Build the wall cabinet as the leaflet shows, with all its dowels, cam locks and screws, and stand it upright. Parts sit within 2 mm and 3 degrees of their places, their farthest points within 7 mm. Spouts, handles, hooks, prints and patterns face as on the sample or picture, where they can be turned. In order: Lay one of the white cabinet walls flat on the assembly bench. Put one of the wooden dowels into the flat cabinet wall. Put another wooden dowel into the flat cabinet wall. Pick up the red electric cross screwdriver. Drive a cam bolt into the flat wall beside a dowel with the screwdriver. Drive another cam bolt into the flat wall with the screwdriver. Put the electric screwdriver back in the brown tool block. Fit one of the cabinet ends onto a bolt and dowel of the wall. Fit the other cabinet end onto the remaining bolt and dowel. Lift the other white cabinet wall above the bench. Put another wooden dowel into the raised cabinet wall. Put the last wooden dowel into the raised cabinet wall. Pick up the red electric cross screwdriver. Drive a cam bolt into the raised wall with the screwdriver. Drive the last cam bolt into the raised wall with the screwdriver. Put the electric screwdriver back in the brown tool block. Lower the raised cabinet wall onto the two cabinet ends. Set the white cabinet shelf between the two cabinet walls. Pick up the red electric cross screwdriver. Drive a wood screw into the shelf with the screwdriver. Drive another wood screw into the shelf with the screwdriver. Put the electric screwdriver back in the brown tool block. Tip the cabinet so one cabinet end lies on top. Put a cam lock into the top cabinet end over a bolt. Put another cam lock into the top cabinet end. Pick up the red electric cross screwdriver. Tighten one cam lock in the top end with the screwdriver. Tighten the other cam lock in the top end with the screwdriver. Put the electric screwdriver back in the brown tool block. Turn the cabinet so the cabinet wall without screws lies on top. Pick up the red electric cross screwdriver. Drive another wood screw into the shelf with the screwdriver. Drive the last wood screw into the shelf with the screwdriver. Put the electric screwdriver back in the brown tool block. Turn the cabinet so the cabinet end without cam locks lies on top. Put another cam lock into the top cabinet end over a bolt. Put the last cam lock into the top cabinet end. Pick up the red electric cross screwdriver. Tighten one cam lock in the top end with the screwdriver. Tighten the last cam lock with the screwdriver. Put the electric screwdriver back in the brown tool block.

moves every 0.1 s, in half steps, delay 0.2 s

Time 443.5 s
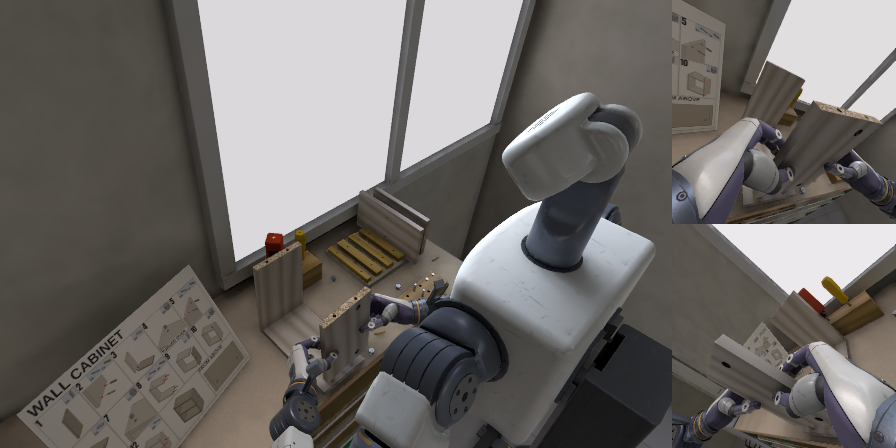C539 R523716419427501432431499573011t514532624i523558625m507558625r490543556l478542551e655702431 L506717403566541563569500428011t514467624i524441625m506441625r490457556l478458551e494677275

hold
hold
R500504500494502502500 L500498503496502501500
R501508502491502505500e496510470 L498498504491502505500
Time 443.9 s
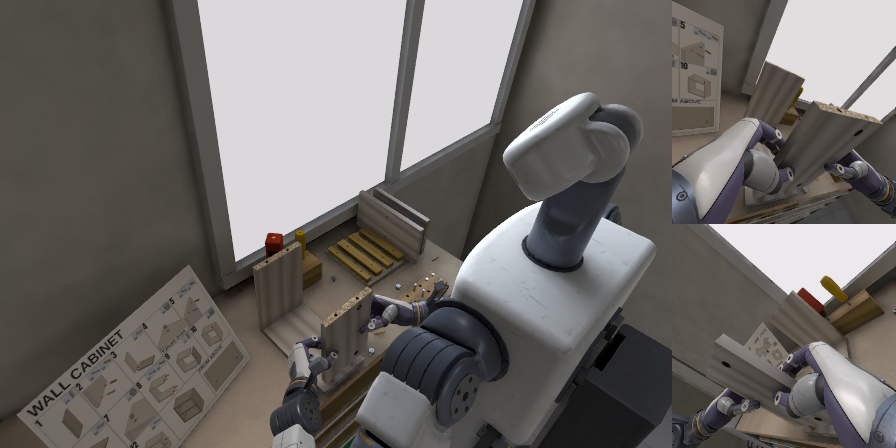C539 R523716419427500431431499573011t514532624i523558625m507558625r490543556l478542551e654702429 L506717403565543563569500428011t514467624i524441625m506441625r490457556l478458551e495677275

R501508502493502504500
hold
R500500500
Rt504522492i499492497
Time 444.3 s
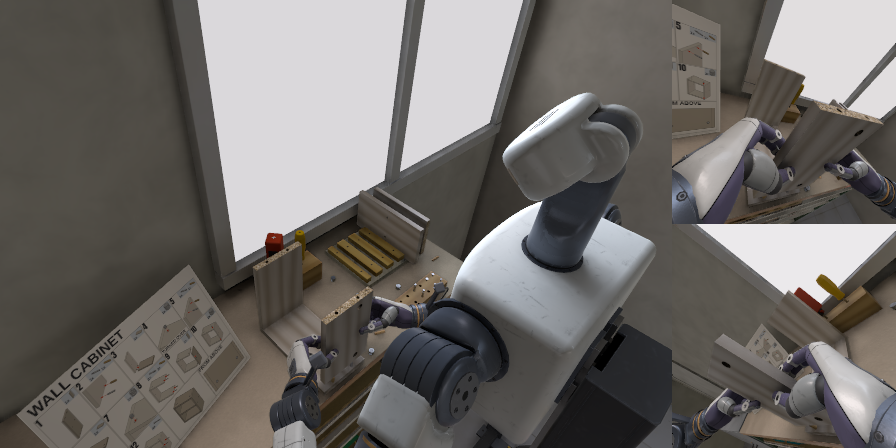C539 R523717420426495432432500574011t514533624i523558625m507558625r490543556l478542551e654704425 L505717403564547561569499428011t514467624i524441625m506441625r490457556l478458551e498680275

hold
hold
hold
hold
hold
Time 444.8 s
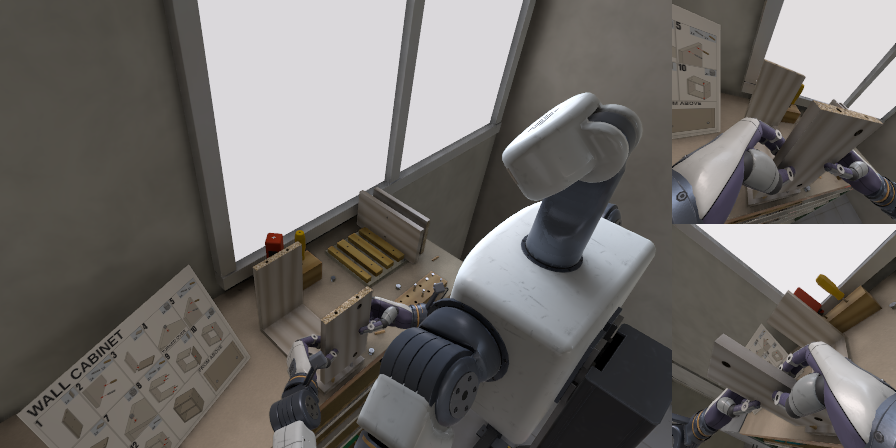C539 R523717420426496432432500574011t515533624i524558625m507558625r490543556l478542551e653704425 L505717403564547561569499428011t514467624i524441625m506441625r490457556l478458551e498680275

L499498498
hold
hold
L502498499
hold
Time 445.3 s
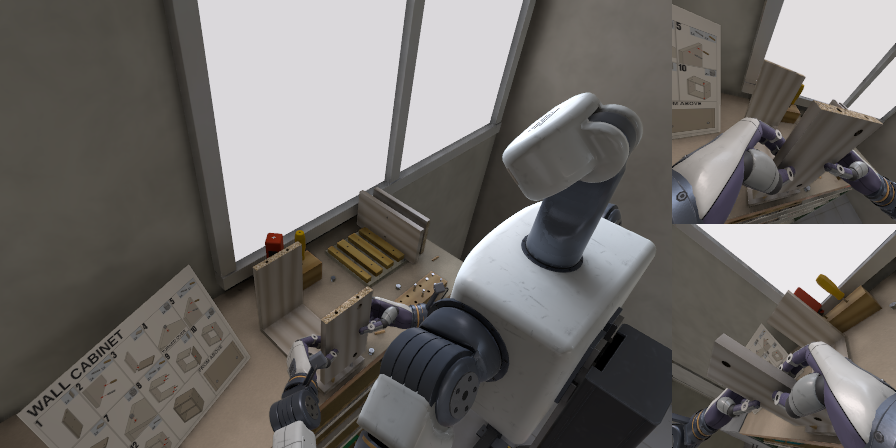C539 R523717420426496432432500574011t515533624i524558625m507558625r490543556l478542551e653704425 L505716403564547561569499428011t514467624i524441625m506441625r490457556l478458551e498680275

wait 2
R501500502m498488493
R501502502 L500502500
hold
R501504502 L500502500
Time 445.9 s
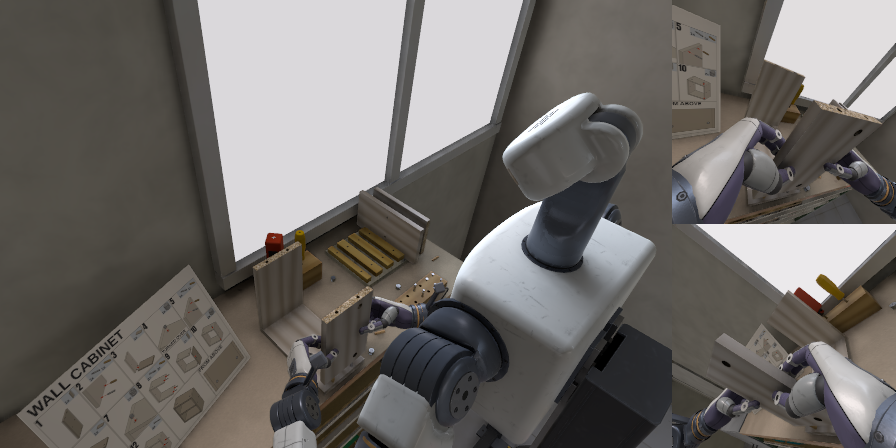C539 R523717420426496432432500574011t515533624i524558625m506558625r490543556l478542551e654704425 L505716403564547561569499428011t515467624i524441626m506441625r490457556l478458551e498680275

L502502499
R500504500
L499502498
R500504500 L499504498
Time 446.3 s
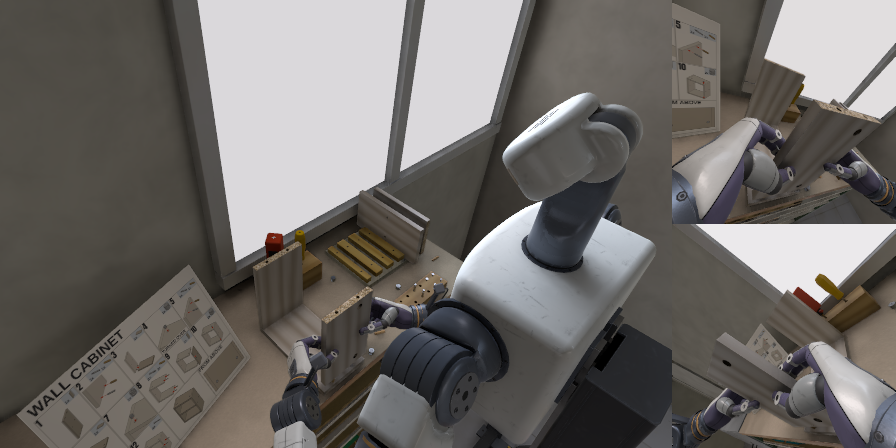C539 R523718420426496432432500574011t515533624i523558625m506558625r490543556l478542551e653704424 L506717403564547561569499428011t515467624i524441626m506441625r490457556l478458551e499681275

R500504500 L500504500
R501506502 L500504500
R503506500 L500504500i498512495
hold
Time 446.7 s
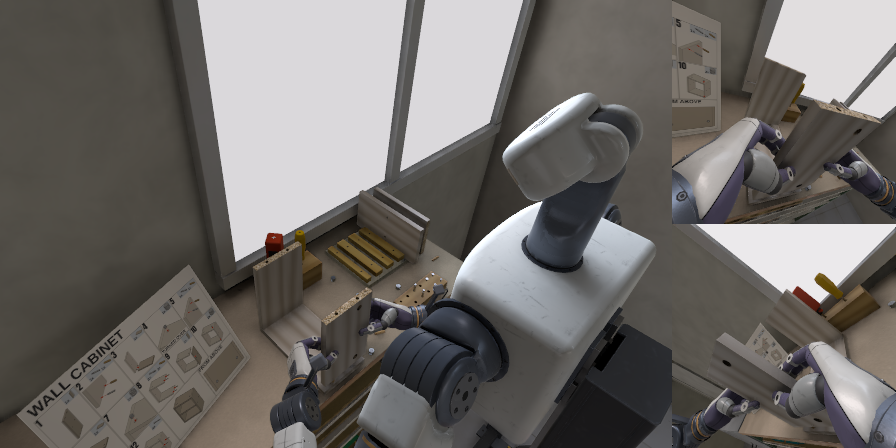C539 R523719420426496432432500574011t515533624i523558625m506558625r490543556l478542551e653704424 L506718403564547561569499428011t515467624i524441626m506441625r490457556l478458551e498680276

R500502500500500500500
L500500497
hold
hold
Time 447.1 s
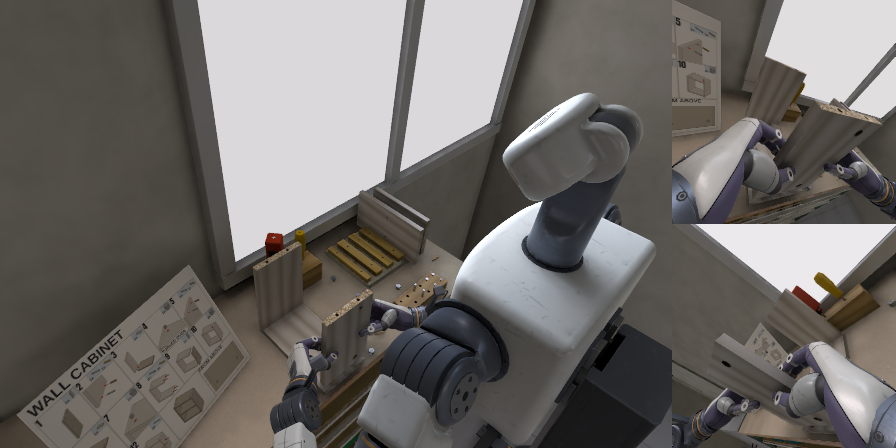C539 R523719420427495432432500574011t515533624i523558625m506558625r490543556l478542551e653704424 L506719403564547561569499428011t514467624i524441625m506441625r490457556l478458551e498680276

L499500498
R500500500502500499500 L499502498
hold
R501502502 L500502500
L500502500
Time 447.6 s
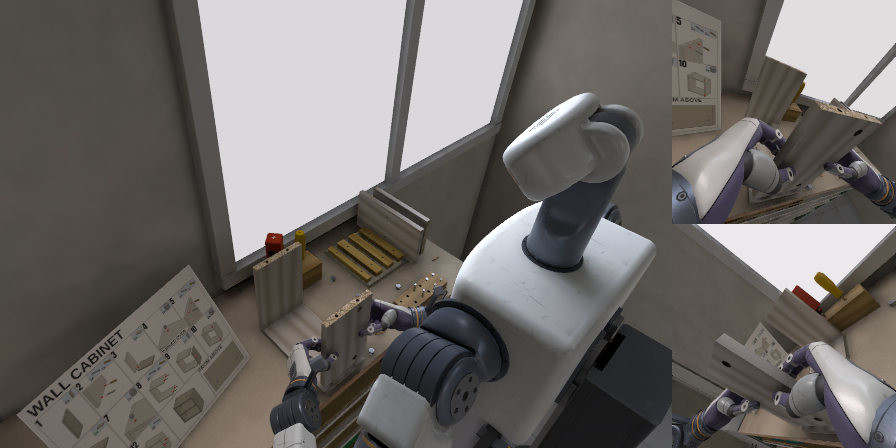C539 R523720420427496432432500573011t515533624i523558625m506558625r490543556l478542551e653704424 L505719403564547561569499428011t515467624i524441625m506441625r490457556l478458551e498680276

R501504502 L500502500
L499502498
R500504500 L499504498
R500506500 L500504500
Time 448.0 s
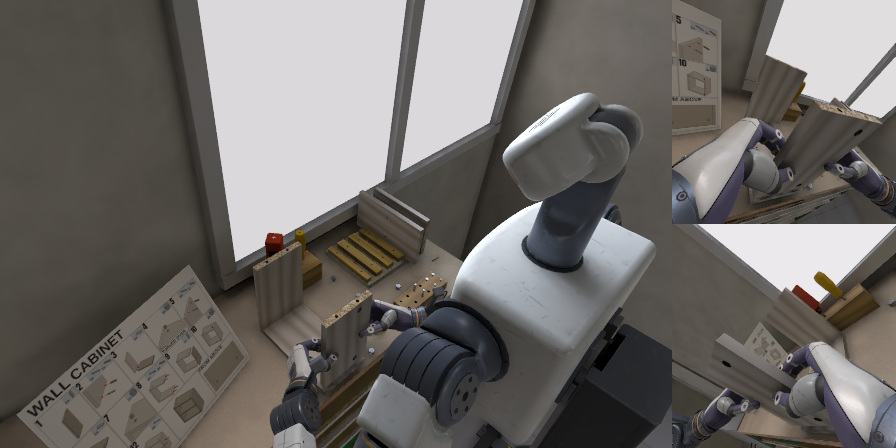C539 R523720420427496432432500573011t515533624i523558625m506558625r490543556l478542551e653704424 L505720403564547561569499428011t515467624i524441625m506441625r490457556l478458551e497680276

R501506502 L500506500
R501506502
R501506502 L500506497
hold
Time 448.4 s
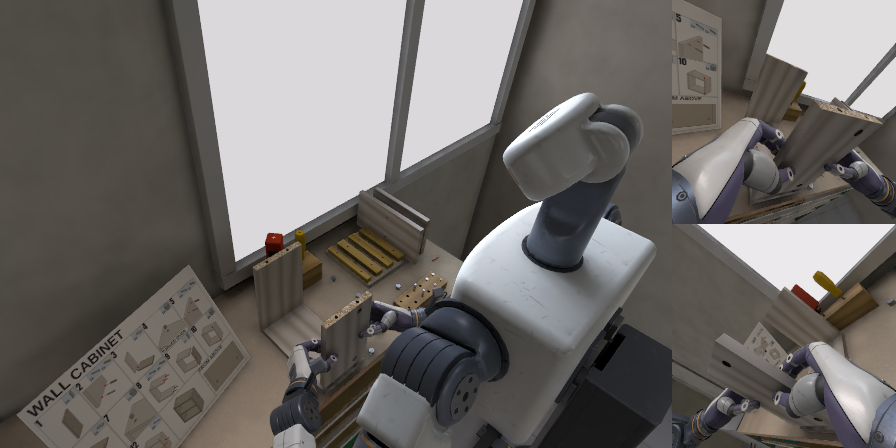C539 R523721420427496432432500573011t515532624i523558625m506558625r490543556l478542551e652704423 L505721403564547561569499428011t515467624i524441625m506441625r490457556l478458551e497680276

hold
hold
R500504500t505532486i498487495m499483491l500500501 L499506498t503470487i496517493m500514493
R500508500t507539480i497483493m499480488 L499510498t505463481i495521491m499518491
R500510500t507540479i497483492m500479487 L499512498m499518490
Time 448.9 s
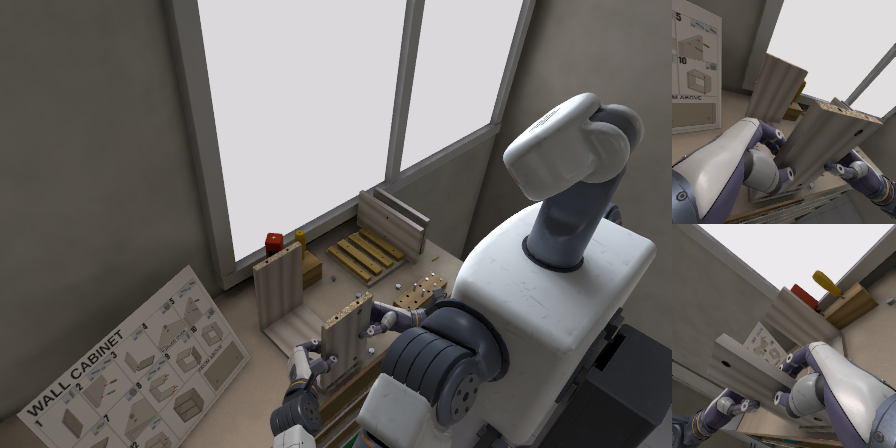C539 R523722420427496432432500573011t515532624i524558625m506558625r490543556l478542551e652705423 L505721403564547561569499428011t515467624i524441625m506441625r490457556l478458551e496680276

R501510502i496482492m501478487l501500500 L499514498500500500500t506462480i499522490m500519490
R501510502 L497518497i503522490
R500510503 L497520497
R500512500 L499520498t503462480i500522490
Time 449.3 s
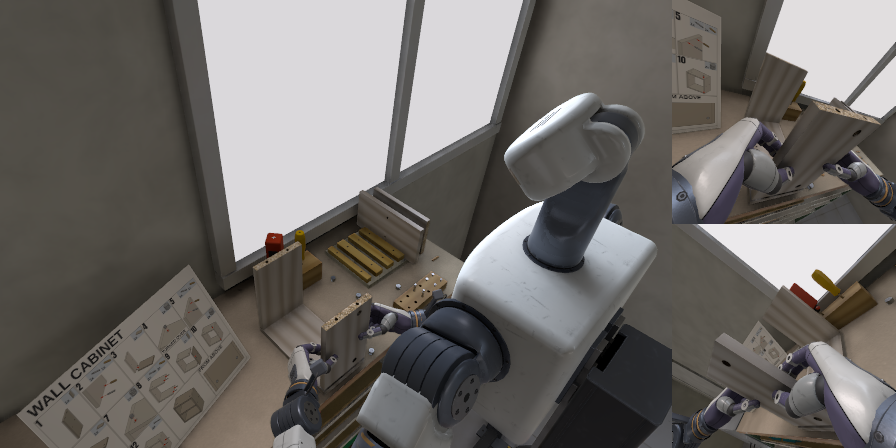C539 R523723420427496432432500573010t515533624i524558625m506558625r489543556l478542551e652705422 L506722403564546561569500428009t514466624i516442625m504441625r490457556l478458551e495679277

R498514501 L503518500i494520491
R498514501 L503518500
R500514503 L503520500
R500514503 L501522502
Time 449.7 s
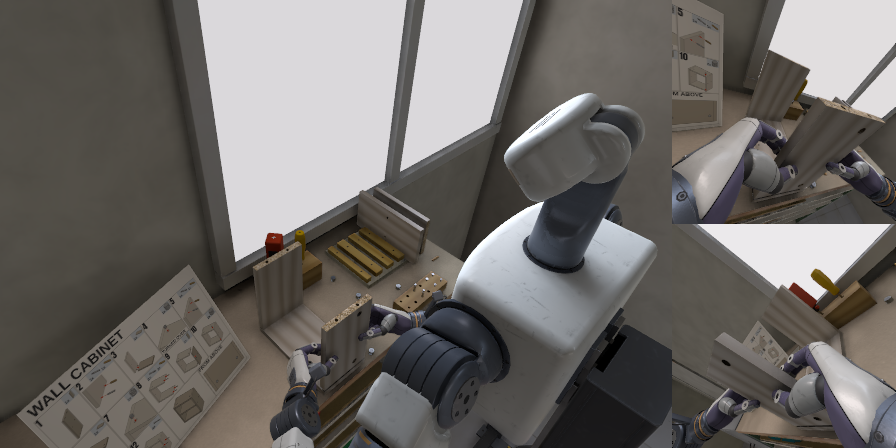C539 R523724420427496432432499573009t516534624i521558625m507558625r489543556l478542551e651705422 L505724403564546561569500428009t518466624i525442625m508442625r490457556l478458551e493678277

R498516501t504539480 L503524500e497504505
R498516501 L503526500e505508503
R501516502 L503526500t502462480e513514503
Le513512503
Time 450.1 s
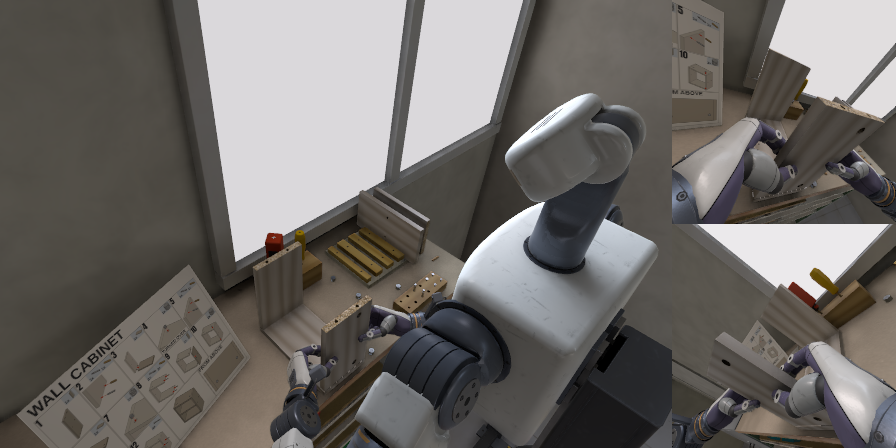C539 R523725420427495432432499573009t516534624i521558625m507558625r489543556l478542551e651706421 L505725403564546562569501428009t518466624i524442625m508442625r490457556l478458551e491678278

R498514501 L503524500
hold
hold
hold
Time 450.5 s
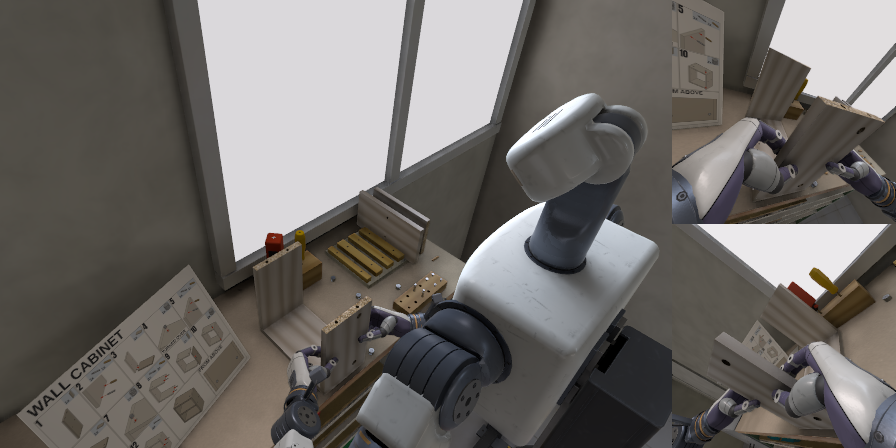C539 R523726419427495432432499574009t516534624i522558625m507558625r489543556l478542551e650706421 L505726403564546562569501428009t519466624i524442625m508442625r490457556l478458551e492679278

R500510503500500497500t501521493i500491497m499488495 L503518500t500479492i498511496m498510496
R501508502t499500500i500499500m500499500 L503512500497500500500t500501500i500501500m500501500e516510497
R500504500500500500500t500498500i500502500m500502500 L503508500500500500500t500502500i500498500m500498500e522512495
R500500500t499497500i499504500m500504500 L503502500t499504500i499496500m500496500e522512495
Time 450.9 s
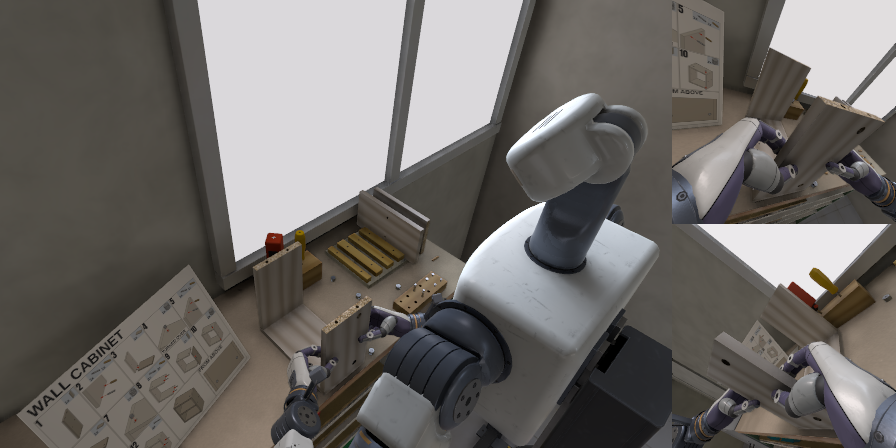C539 R523726420427495432432499574010t517533624i522559625m507558625r489543556l478542551e650706421 L505726403564546562569501428010t520467624i525441625m509441625r490457556l478458551e492679278

Rt499491499i500511499m500511499r500499502l500499501 L502496499t498509500i499490500m500490500r500501502l500501501e513506497
R504496502t498488499i501512500m499512500r500500504l500499503 L496492495t496513500i499487500m499487500r500503503l500500503
R523500518t499491499i501508500r500499504l500499503 L481484480t496508500i500491500m498491500r500502506l500501503
R541502536t499497500l501499506 L463474465t497503500r500501504l501502506
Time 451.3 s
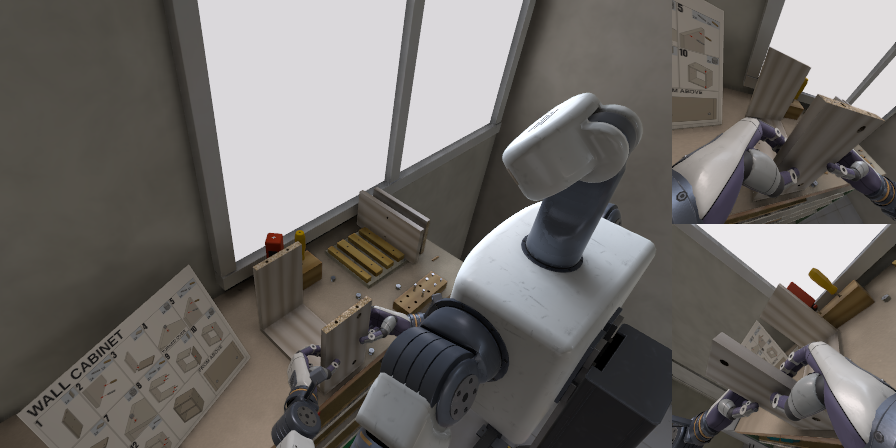C539 R523726420427495432432499574025t516526624i522566625m507566625r490542557l478541552e651706420 L505726403564546562569501428025t519474624i524434626m509434625r490458557l478459552e496680277

R546504542i501501500r501497504 L461472462r500500503
R541502536r501498504l501499504 L469474469t499499500r500500502l500500503
R524502522r500499504e514492501 L482484481r500500502l500500502
Lr500500502
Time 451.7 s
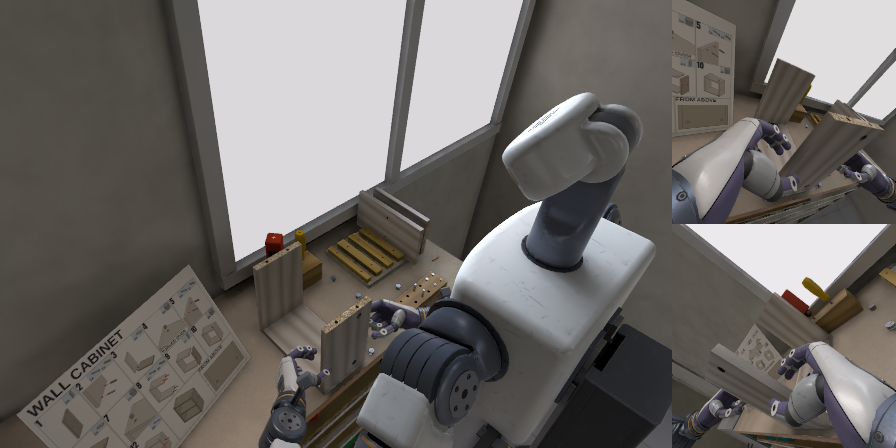C539 R530726426427495432432499574037t515520624i523572625m506572625r490540562l478540558e655703423 L499721397564546562569501428037t515479624i524428626m507427625r490460562l479461558e497676273

Rr500500502l500500501 Lr500500502
Rr500500501 Lr500500502
hold
hold
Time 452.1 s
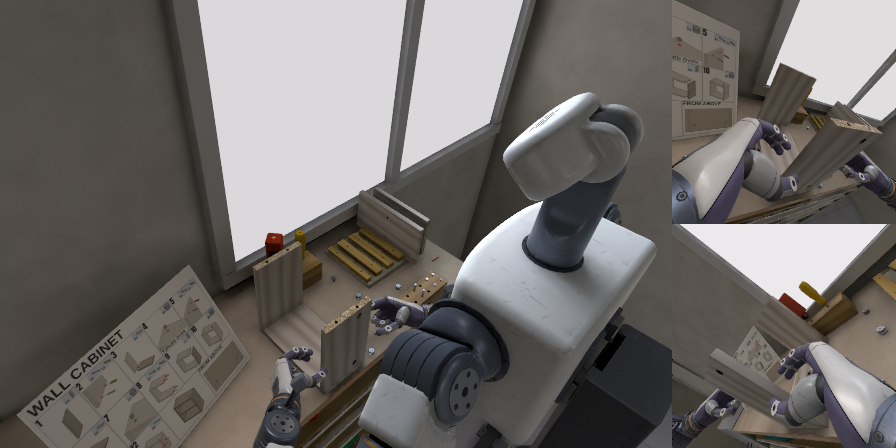C539 R532726428427495432432499574036t515521624i523572625m506572625r490540566l479539559e657702424 L497720395564546562569501428036t515479624i524428626m507427625r490460565l478461559e498675271

hold
L500502500
L498504501
hold
hold
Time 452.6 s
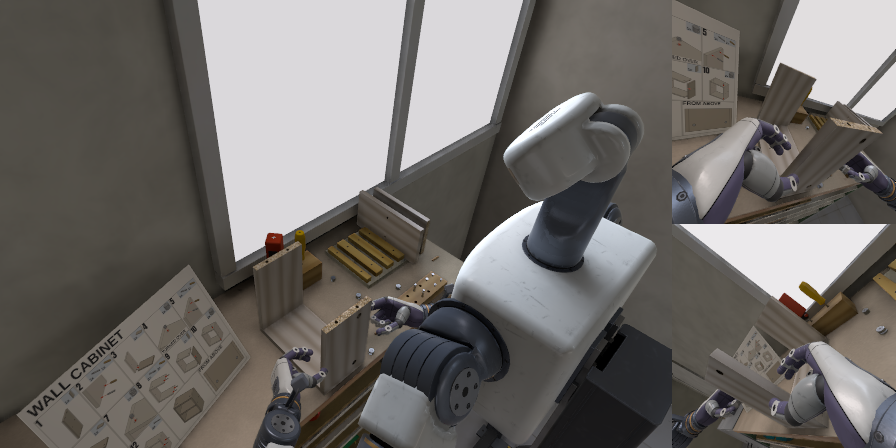C539 R532726428427495432432499574036t515521624i523572625m506572625r490540566l479539560e657702424 L497720395564546562569501428036t515479624i524428626m507427625r490460566l478461559e499675271

hold
R508494525500508487500t500504500i500496500m500495500 L486482499496508511500
R513488549498516476500 L470464499492518525500
R515486568499522467500t500504500 L459452501490524532500
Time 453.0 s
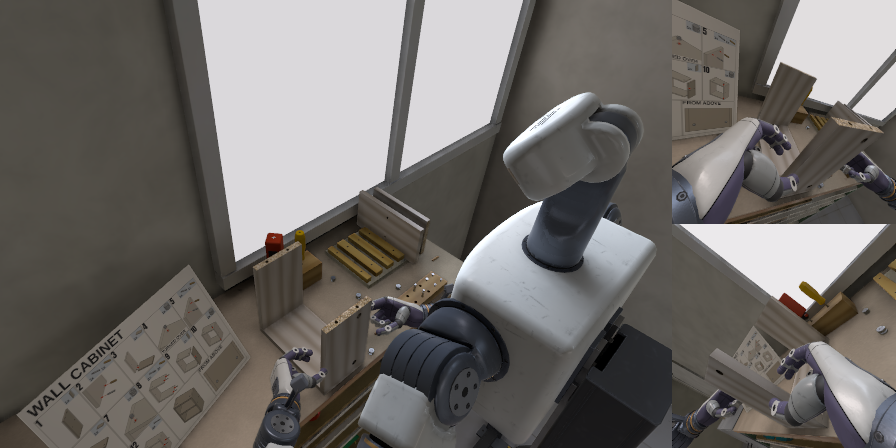C539 R532726428426495433432499574036t515521624i523572625m506572625r490540566l479539560e657702424 L497720395564546561569501428036t515479624i524428626m507427625r490460566l478461559e499675271

R513486572499524464500t500503500i500497500m500498500 L460454502489524530500
R515484574499524464500t500504499i500498500m500498499l500500499 L460454502489522530500
R515482571497524466500t500502500m500499500l501500500 L460452499488522533500
R515482571497524466500t500508499i500497500m500496499r500500499l500500499 L462452498490524532500
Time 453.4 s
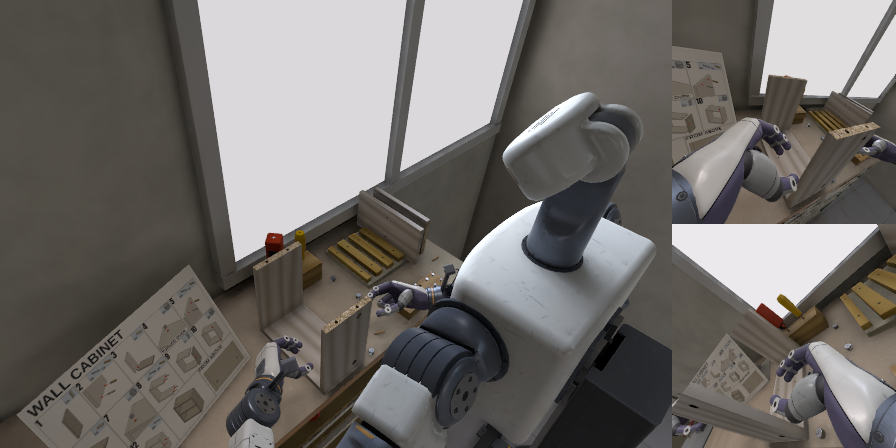C539 R535724442418512444445514583027t515526624i523567625m506567625r490540566l479539560e664695433 L490712394561563548556508418036t515479624i524428626m507427625r490460566l478461559e486664272

R514484569499524464500t500500501i500500501m500501501r500500501l501500500 L460454499490524532500
R513484572499524464500t500506499i500496499m500497499r500500499l500500499 L462454501489524530500
R513484572499524464500t500496501i500501500m500502501r500500501l500500501 L462454501488522533500
R513484572499524464500 L463454499488522533500
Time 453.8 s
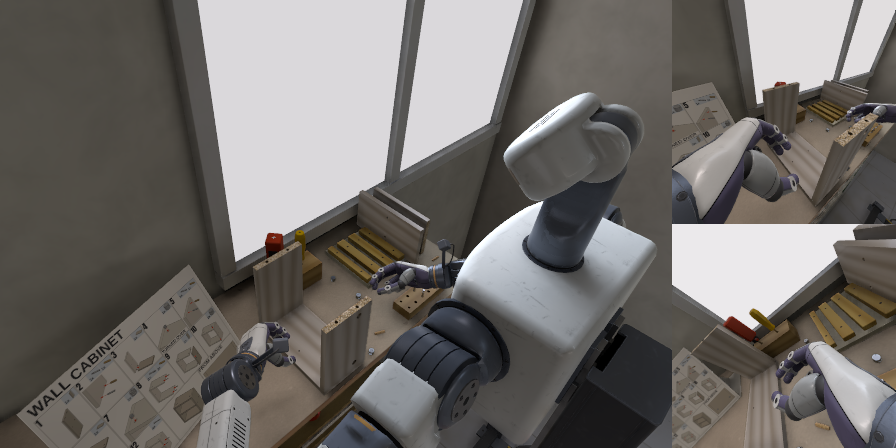C539 R537721456415531457464525590020t515530624i523566626m506565625r490540566l479539559e667683451 L482703394552578534540513409036t515479624i524428626m507427625r490460566l478461559e477654275

R512484571499524464500e476456559 L463454499490522532500
R512484571499524464500e473464551 L462454498489524530500
R511484572499524464500e469474544 L462454498489524530500
R511484572499524464500 L463456499489524530500
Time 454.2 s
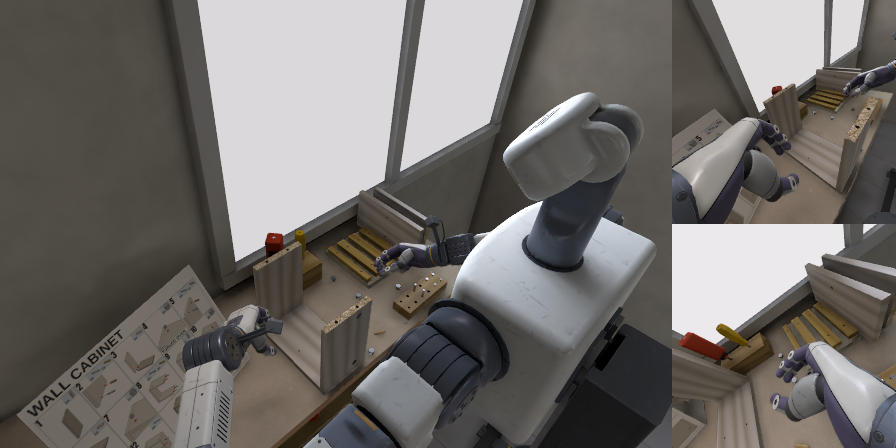C539 R540719471419551471486532594024t515527624i523566625m506566625r490540566l478539560e664673464 L474695393537590520523513403036t515479624i524428626m507427625r490460566l478461559e473650278

R511484572499524464500 L464456501490524532500
R511484572499524464500 L463456499490522532500
R509484570499524464500 L465458498489522530500
R509484570499524464500 L467460498489522530500
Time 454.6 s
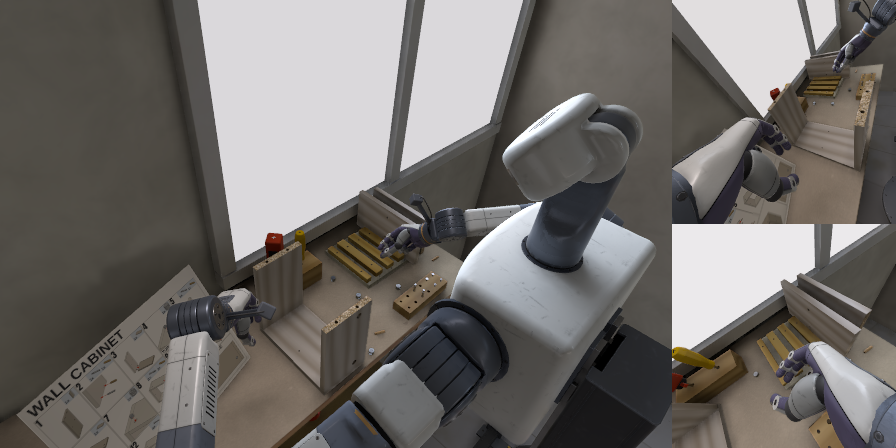C539 R543716486430569483510534594024t515527624i523566625m506566625r490540566l478539560e658669472 L466686392519598509504508400036t515479624i524427626m507427625r490460566l478461559e469651283

R508484572498524463500 L472464500491520526500
R509486573498524463500 L482478500494512515500
R509486573499524464500e434496527 L492492499
R509486570499524464500
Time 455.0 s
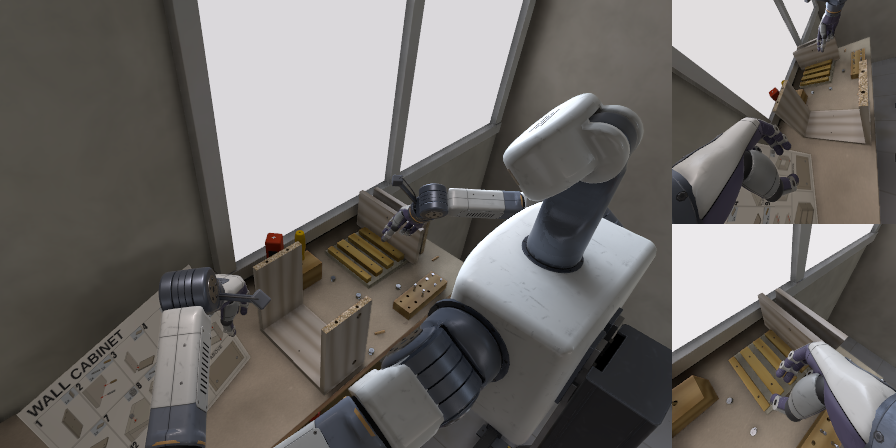C539 R545714500447584492533530590024t515527624i523566625m506566625r490540566l478539560e647670477 L459678392501600501490501401036t515479624i524427626m507427625r490460566l478461559e466653290

R508486572499524464500
R508486572499524464500
R507486575499524464500
R507488575499524464500
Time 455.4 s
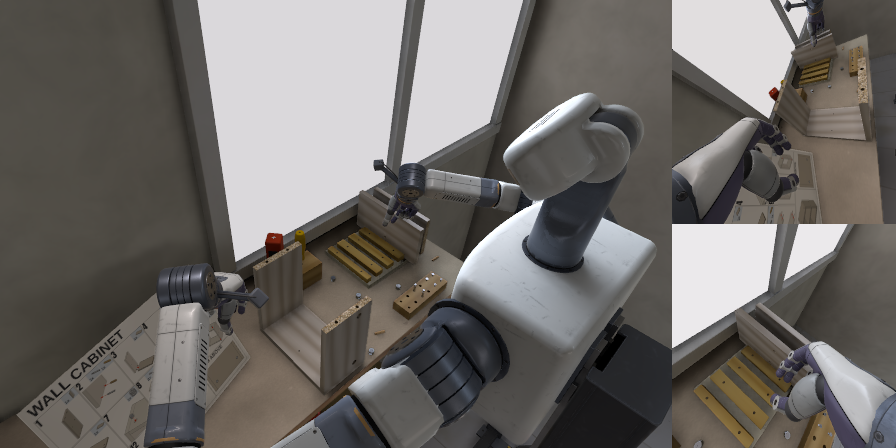C539 R548712514468595497553520582024t515527624i523566625m506566625r490540566l478539560e634669482 L458678392500600500489500401036t515479624i524427626m507427625r490460566l478461559e465653291

R508488572499524464500
R507488565500522469500
R506490555499518474500
R504494533500510484500
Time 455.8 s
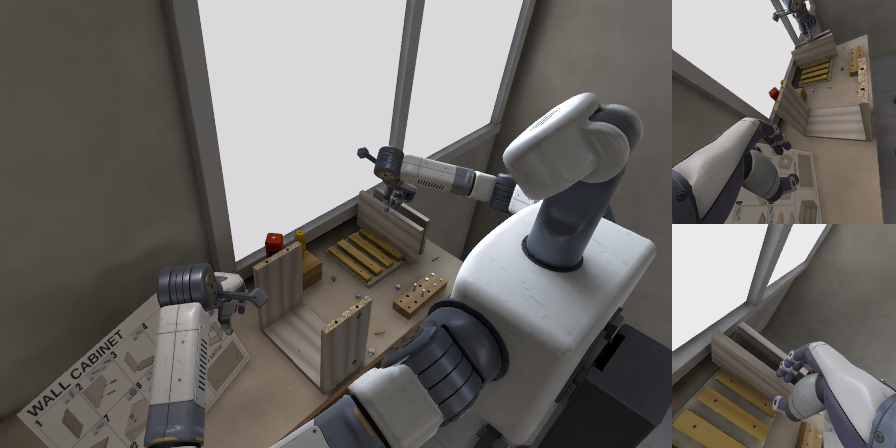C539 R550709529491600500569507572024t515527624i523566625m506567625r490540566l478539560e618666485 L458678392500600500489500401036t515479624i524427626m507427625r490460566l478461559e465653291

hold
R501500502502500499500
hold
hold
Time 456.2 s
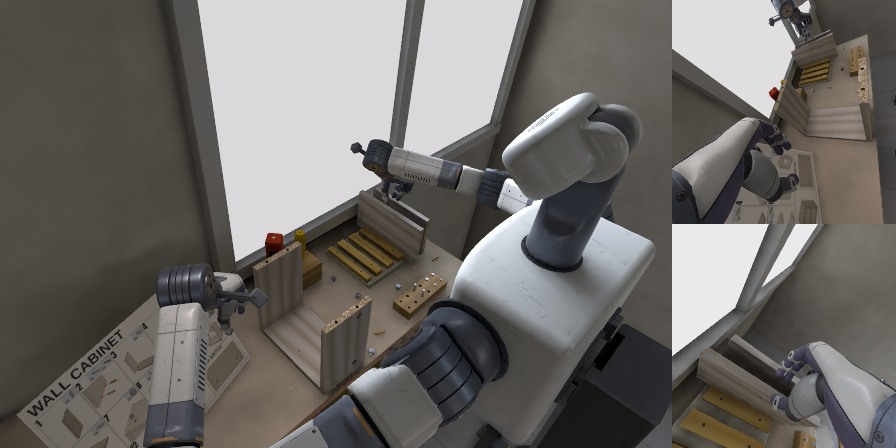C539 R551708535500600499573500568024t515527624i523566625m506567625r490540566l478539560e610663486 L458678392501600500489500401036t515479624i524427626m507427625r490460566l478461559e465653291

hold
hold
hold
L499500498
hold
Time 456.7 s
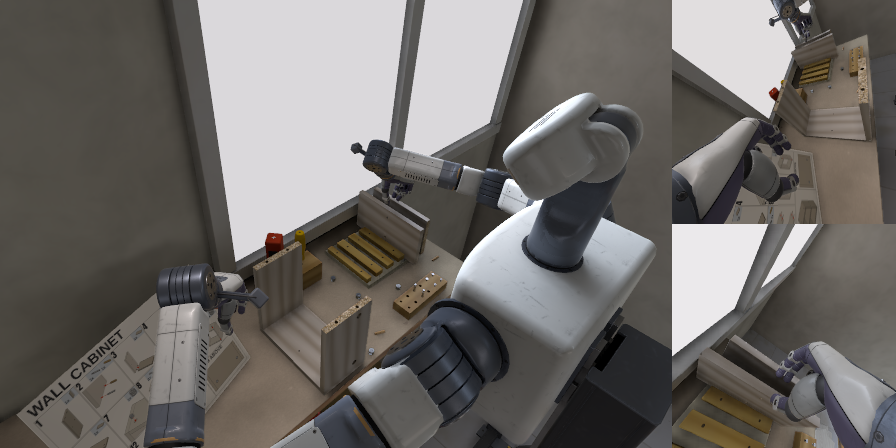C539 R551708535500600500573500568024t515527624i523566625m506567625r490540566l478539560e610664486 L458678392501600500489500401036t515479624i524427626m507427625r490460566l478461559e465653291

hold
hold
R500526500
R499550498
R499564498e495518491
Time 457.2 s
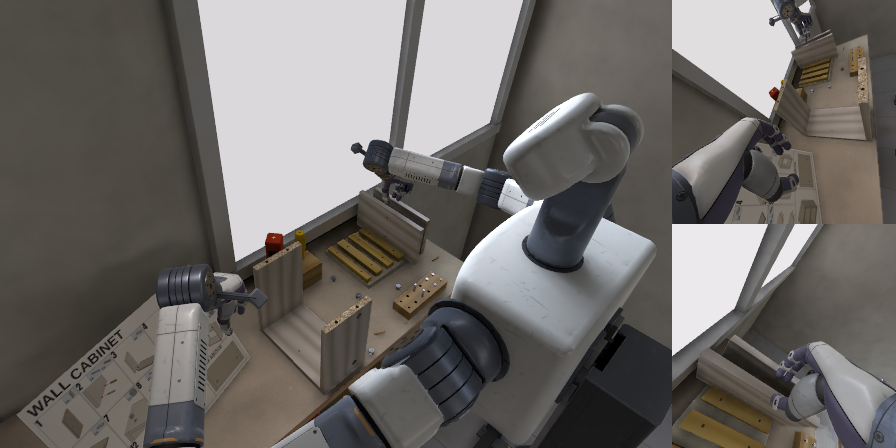C539 R551708535500600500573500568024t515527624i523566625m506567625r490540566l478539560e610664486 L458678392501600500489500401036t515479624i524427626m507427625r490460566l478461559e465652291

R498554501
R500542500
R499530498
R499520498
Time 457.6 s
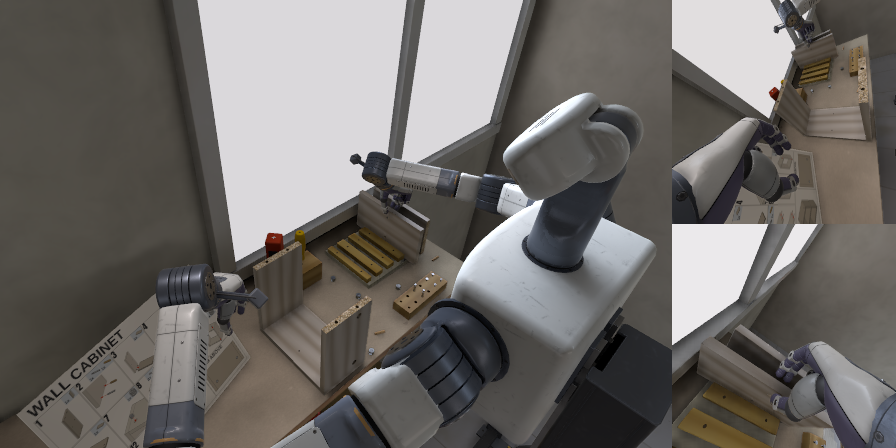C539 R551718535500600500574500568024t515527624i523566625m506567625r490540566l478539560e609667485 L458678392501600500489500401036t515479624i524427626m507427625r490460566l478461559e465652291

R500516500
hold
hold
R500500500
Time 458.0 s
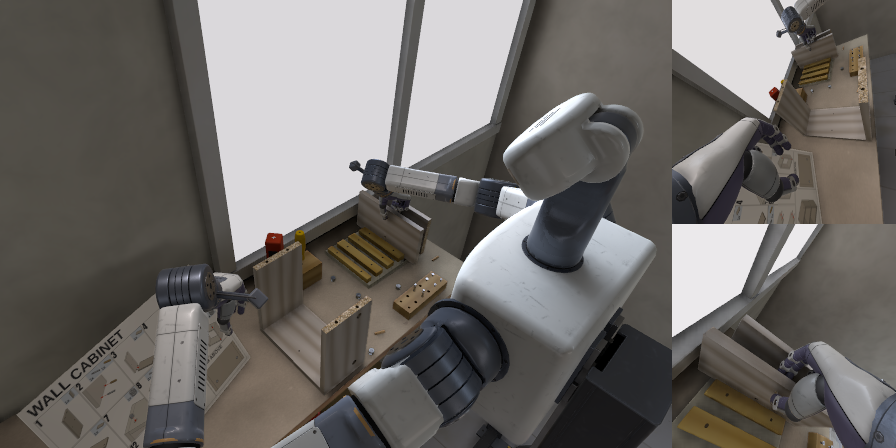C539 R551723534500600500573500568024t515527624i523566625m506566625r490540566l478539560e608669483 L458678392501600500489500401036t515479624i524427626m507427625r490460566l478461559e465652291

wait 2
Rt500506500i500496500m500495500
hold
Rt500506500i500495500m500494500
Rt500505500i500495500m500495500
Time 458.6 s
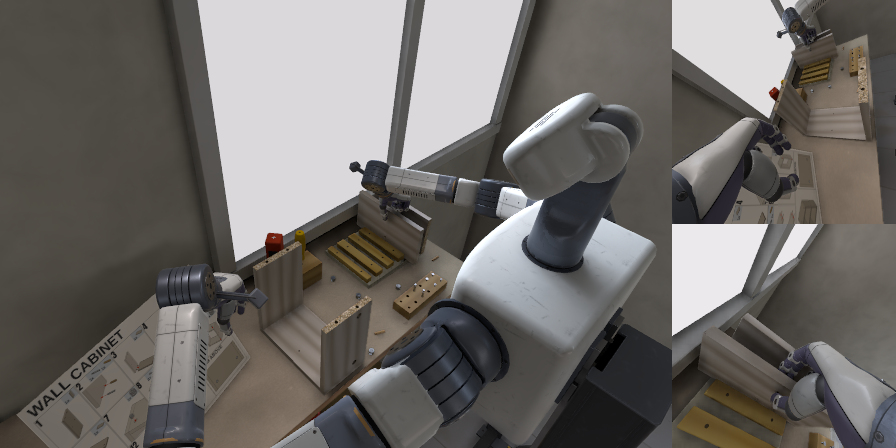C539 R551724534500600500573500568020t515530625i524564625m506564626r490540566l478539560e608669483 L458678392501600500489500401036t515479624i524427626m507427625r490460566l478461559e465652291

Rt499500500i500495500m500497500
Rt500502499i500499500
Rt501512496i499496498m500495497r500500498l500500499
Rt502523492i498492497m500491495r500500497l501500497
Rt503529488i498488495m499487493r500500497
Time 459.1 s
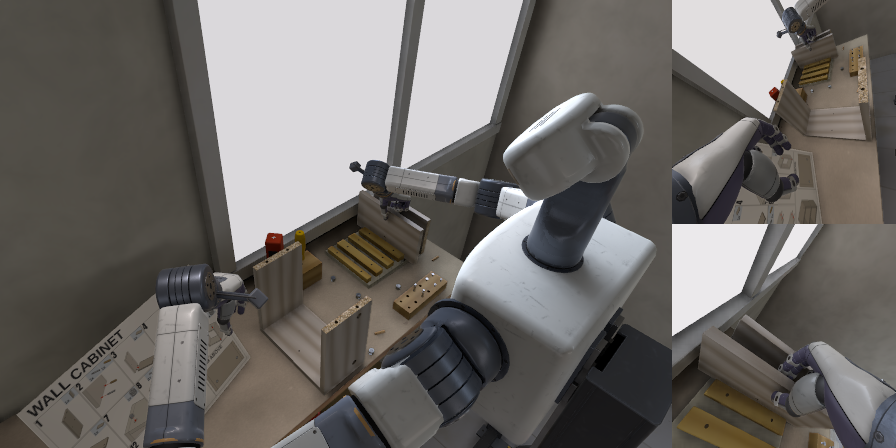C539 R551724535500600500573500568014t515531625i524560626m506560626r490540566l478539560e608669483 L458678392501600500489500401036t515479624i524427626m507427625r490460566l478461559e465652291

Rt503527489r500500497l501501497
Ri498487495r500500497l501500497
Rr500500497l500500498
Rr500500497l500500498
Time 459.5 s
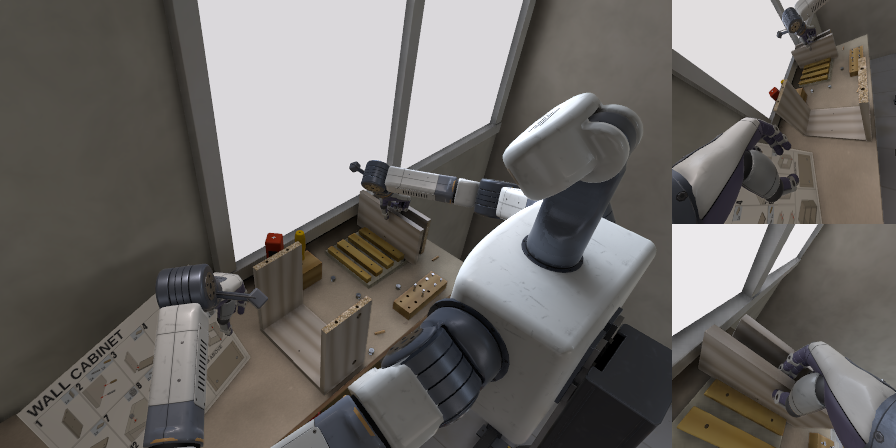C539 R551724535500600500573500568010t515534624i523560625m506560625r490540563l479540557e608669483 L458678392501600500489500401036t515479624i524427626m507427625r490460566l478461559e465652291

hold
Rr500501497l500501498
R500494500
R500466500
R499436498500498500500t503526489r499501499l500501498
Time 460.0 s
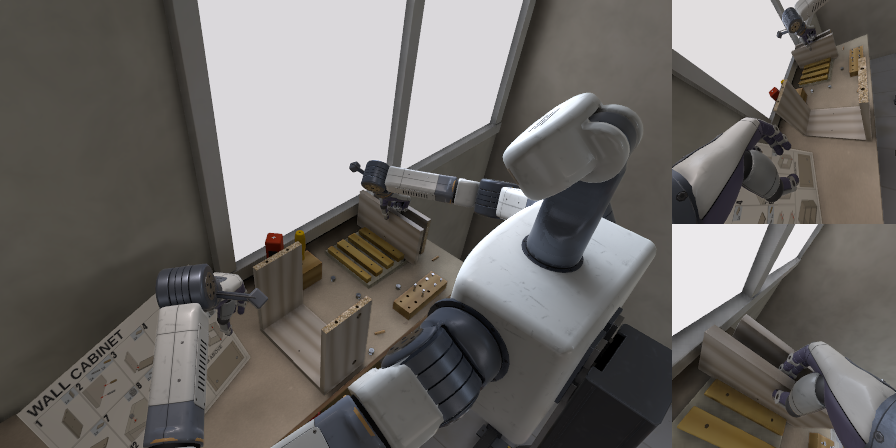C539 R551724535500600500573500568010t515534624i523560625m506560625r490540559l479540554e608669483 L458678392501600500489500401036t515479624i524427626m507427625r490460566l478461559e465652291

R495422488501486502500 L500500500
R491428474503472503500
R489446465504462505500r500501499e541480512
R488460463504458505500
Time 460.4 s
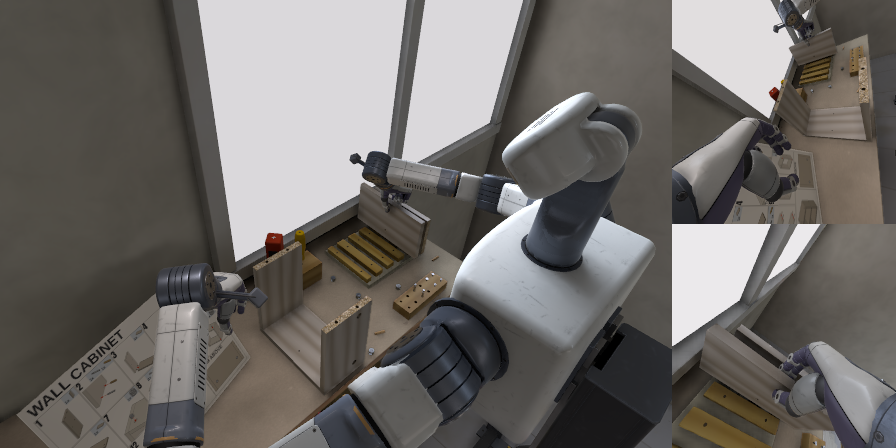C539 R551715534500600500571500570010t515534624i523560625m506559625r490541557l478541551e610666485 L458678392501600500489500401036t515479624i524427626m507427625r490460566l478461559e465653291

R487470466503458503500
R487474466503458503500
R487472466504458505500
R488472463504458505500
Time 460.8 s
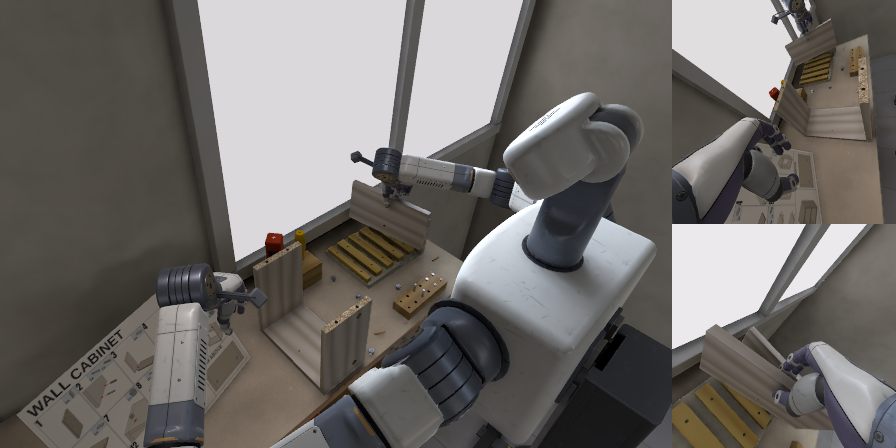C539 R548706527497600502550499587010t515534624i523560625m506559625r490542556l478542551e619663487 L458678392501600500489500401036t515479624i524427626m507427625r490460566l478461559e465653291

R488470463504458505500
R489472465504460505500
R487472466504460505500
R487472466504458505500e534478503
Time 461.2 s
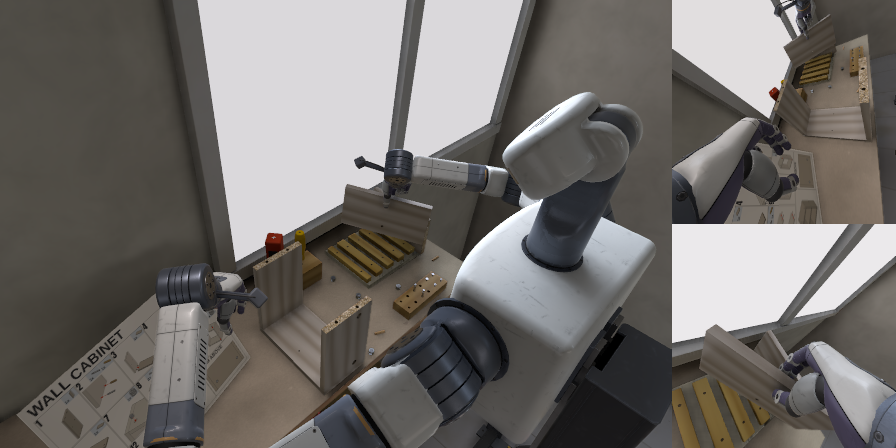C539 R546701521493600504523498597010t515534624i523560625m506559625r490542556l478542551e626661487 L458678392501600500489500401036t515479624i524427626m507427625r490460566l478461559e465653291

R487472466504458505500
R489470465504458502500
R489472465503458503500
R487470466504458505500t502526489m500487494r500501499
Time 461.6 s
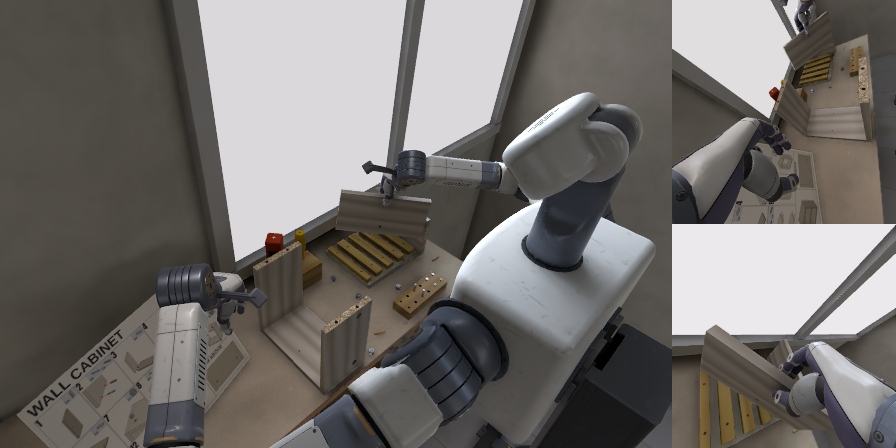C539 R543696514489599504495495600010t515534624i523560625m506559625r490542556l478542551e633658487 L458678392501600500489500401036t515479624i524427626m507427625r490460566l478461559e465653291

R487472466504458505500
R487472466504460505500
R487472466504460505500
R487470466504458505500
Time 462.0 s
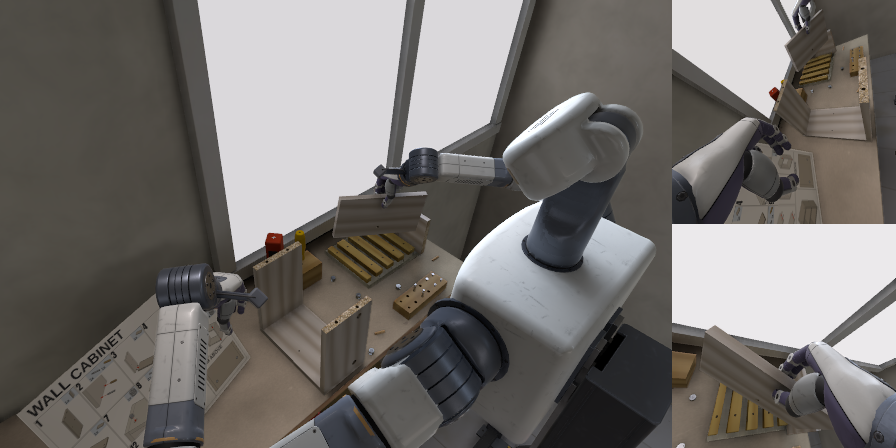C539 R540691507487599503467492594010t515534624i523560625m506560625r490543556l478542551e638655487 L458678392501600500489500401036t515479624i524427626m507427625r490460566l478461559e465653291

R487470466504458505500
R487472466504458505500
R489472465504458505500
R487472466503458503500
